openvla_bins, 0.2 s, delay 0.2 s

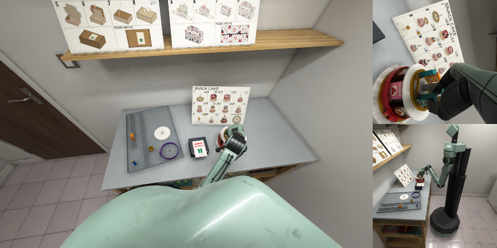R 314 85 767, 54 43 73, -1 -86 51, 2, tips 19 42 148, 21 72 150, 8 54 75, -13 52 68. Base. Head -43 52. Camera 1611, 0 -62 -79

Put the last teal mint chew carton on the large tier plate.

128 128 128 128 128 128 7 128 126 127 128 130 128 128 128 128 128 128 128 128 128 128 128 128
